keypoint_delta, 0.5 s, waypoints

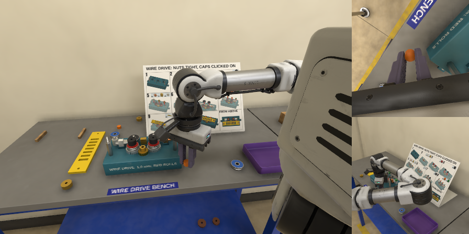R 27 342 371, 0 100 0, -84 0 55, 17. Base. Camera 412, -1 47 88, 100 1 0

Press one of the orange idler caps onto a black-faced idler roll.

R493470507487499509516499490 B500500500
